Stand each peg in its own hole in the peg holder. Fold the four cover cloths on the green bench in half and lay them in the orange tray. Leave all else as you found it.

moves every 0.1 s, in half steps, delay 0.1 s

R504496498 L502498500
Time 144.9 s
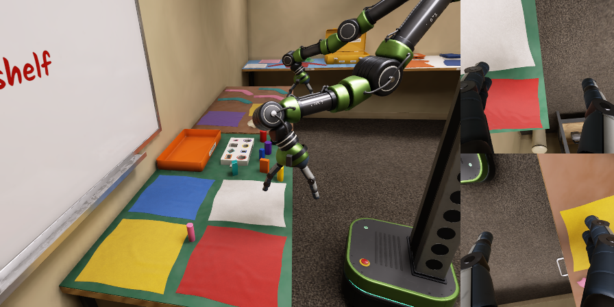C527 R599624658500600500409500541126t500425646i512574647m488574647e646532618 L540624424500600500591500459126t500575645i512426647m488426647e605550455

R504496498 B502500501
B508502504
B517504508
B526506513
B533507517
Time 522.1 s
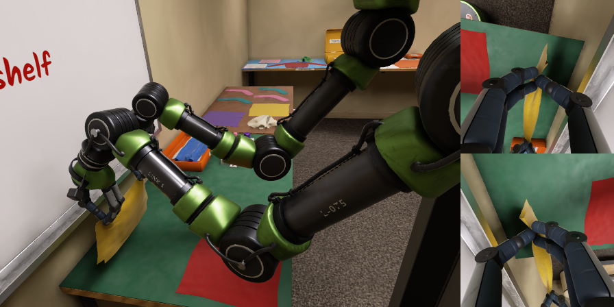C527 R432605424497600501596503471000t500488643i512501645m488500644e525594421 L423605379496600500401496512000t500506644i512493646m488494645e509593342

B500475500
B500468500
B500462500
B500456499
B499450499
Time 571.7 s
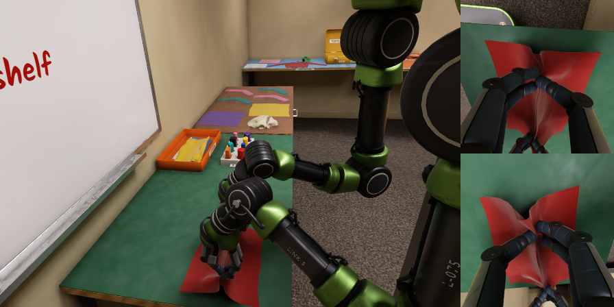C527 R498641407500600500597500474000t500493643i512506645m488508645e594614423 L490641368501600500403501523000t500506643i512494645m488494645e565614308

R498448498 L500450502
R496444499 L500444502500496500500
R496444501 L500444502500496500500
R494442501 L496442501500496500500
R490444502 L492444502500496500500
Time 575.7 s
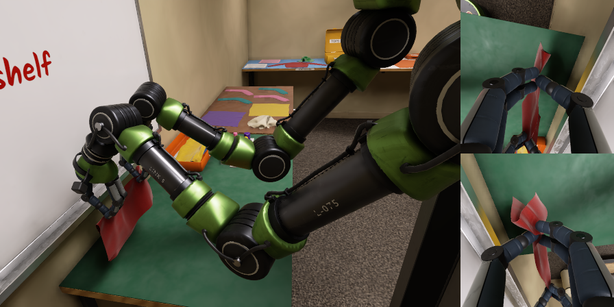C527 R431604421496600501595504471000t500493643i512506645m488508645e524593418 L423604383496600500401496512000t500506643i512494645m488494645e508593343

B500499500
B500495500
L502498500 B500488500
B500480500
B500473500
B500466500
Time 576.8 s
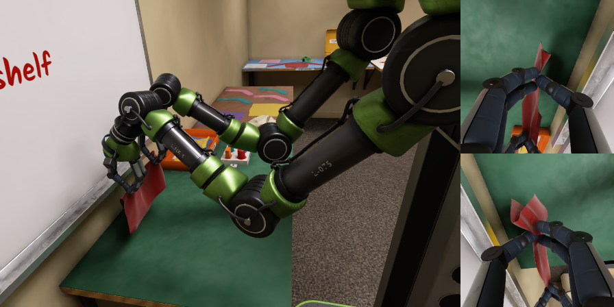C527 R437603448496600501596504471000t500493643i512506645m488508645e529593443 L429604410496600500401496512000t500506643i512494645m488494645e513593368

B500433500
B500430501
B501428501
B501426501
B500424500
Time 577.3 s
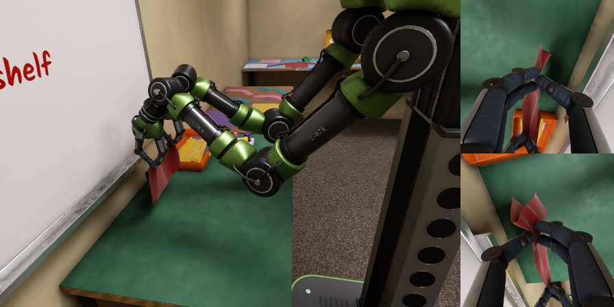C527 R444603482496600501596504471000t500493643i512506645m488508645e537593476 L437604444496600500401496512000t500506643i512494645m488494645e521593401

B500423500
B500424501
B500425501
B500427501
B500429500
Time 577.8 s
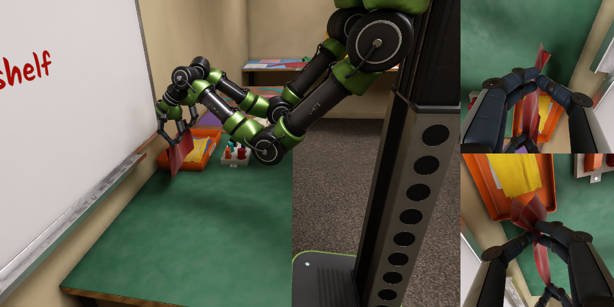C527 R453604520496600501596504471000t500493643i512506645m488508645e545593514 L445604482496600500401496512000t500506643i512494645m488494645e529593439

B500432501
B500436501
B500440500
B500445500
B500450500
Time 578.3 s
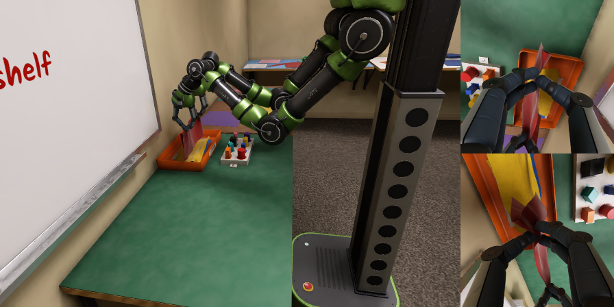C527 R460604552496600501596504471000t500493643i512506645m488508645e552593547 L452604514496600500401496512000t500506643i512494645m488494645e536593472

B500457501
B500463500
B500470500
B500477500
B500485500
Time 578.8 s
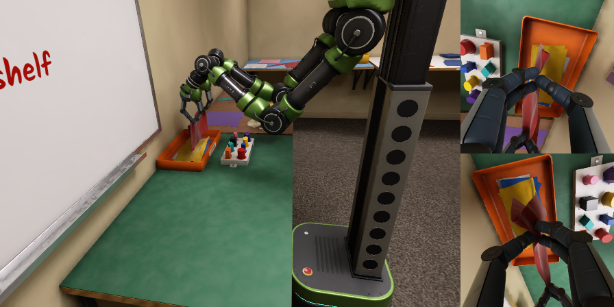C527 R464604571496600501596504471000t500493643i512506645m488508645e556593568 L456604533496600500401496511000t500506643i512494645m488494645e541593493

B500492500
hold
hold
hold
hold
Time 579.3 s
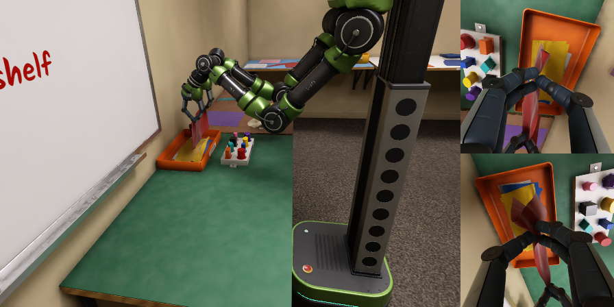C527 R464603573496600501596504471000t500493643i512506645m488508645e557593572 L457604535496600500401496511000t500506643i512494645m488494645e542593497

hold
hold
hold
hold
R496498499500500502500 L496500499500500502500
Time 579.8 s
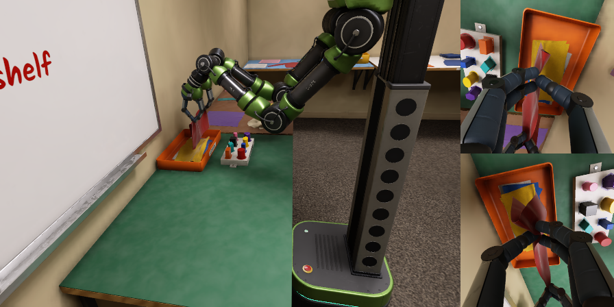C527 R464604574496600501596504471000t500493643i512506645m488508645e557593572 L457604536496600500401496511000t500506643i512494645m488494645e542593497

R488500503501500506500 L488500503501500506500
R475502505502500510500 L473502506502500510500
R463506508505500515500 L461504508501500514500
R453506510506500517500 L451506509502500518500
R449508511506500519500 L445506510502500520500
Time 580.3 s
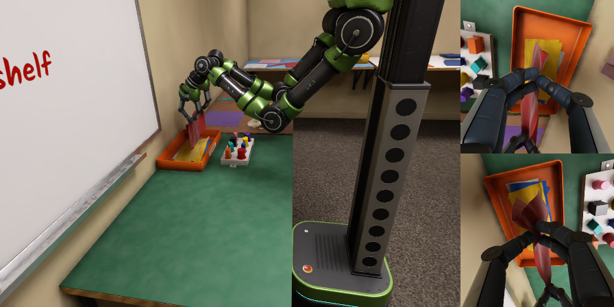C527 R460604575491600503595510472000t500493643i512506645m488508645e557593572 L452604537491600501401490511000t500506643i512494645m488494645e541593497

R447506511507500521500 L443506510503500522500
R447508511507500521500 L443506512503500522500
R449510511507500521500 L447508511503500522500
R453512508506500519500 L451512511502500520500
R462518506504500518500 L459518509502500518500
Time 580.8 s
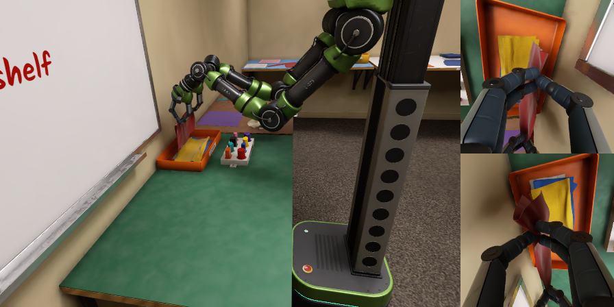C527 R448606577477597507593524472000t500493643i512506645m488508645e556592572 L440606539476597502403476511000t500506643i512494645m488494645e540591497

R469522507503500516500 L467522507503500516500
R475526505503500514500 L473524506503500514500
R478530505504500511500 L477526505503500512500
R482530504504500509500 L480526504502500510500
R488532503 L486528501
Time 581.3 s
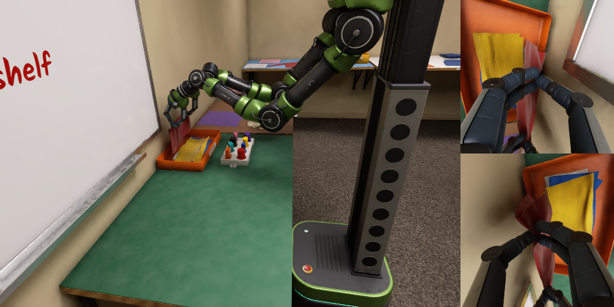C527 R441611578468594510590533473000t500493643i512506645m488508645e557593572 L432611541467594504406467511000t500506643i512494645m488494645e540591497

R494532501501500504500 L492528500501500504500
R498532500 L498530500
R500532500 L502530500500500502500
R504530499 L504530499
R508530498500500498500 L508530498500500498500
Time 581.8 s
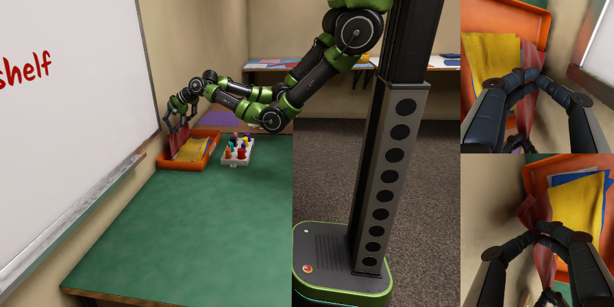C527 R439618579466594510590535473000t500493643i512506645m488508645e558594572 L431618541465594504407465510000t500506643i512494645m488494645e540592496

R510528498499500496500 L512528497499500496500
R514528497496500493500 L518526496498500492500
R516528497496500491500 L522526495498500490500
R520528496496500489500 L523526495499500488500
R522526495497500488500 L525526495499500488500
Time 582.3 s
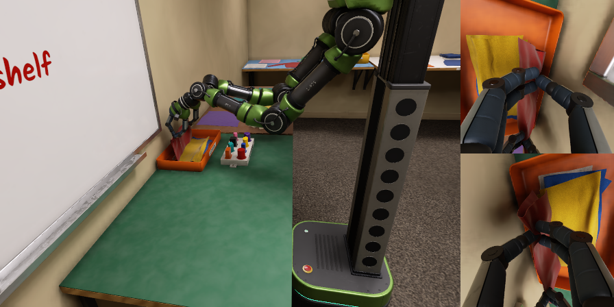C527 R441625578470595509591531473000t500493643i512506645m488508645e559595572 L433624540469595503406469511000t500506643i512494645m488494645e542594496

R523526495497500488500 L527526494499500488500
R525526495497500488500 L529526494497500486500
R527526494495500487500 L531528493497500486500
R530526496495500487500 L531528493499500486500
R530526496495500487500 L531530493499500486500
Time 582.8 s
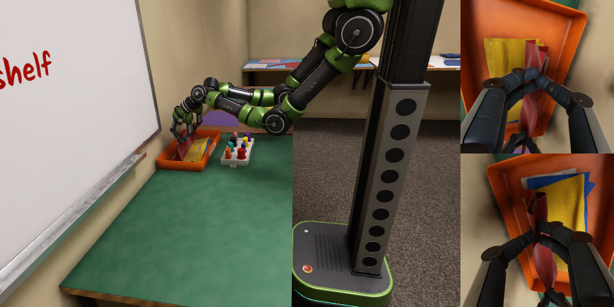C527 R446631577479597506593522472000t500493643i512506645m488508645e560595572 L439630539478597502403478511000t500506643i512494645m488494645e543595495

R529526494497500486500 L529528492499500486500
R527524494497500486500 L529526492499502486500
R525522495497498486500 L527524492499502486500
R523520495495498487500 L527524494497502486500
R523520495496498489500 L525522495497502488500
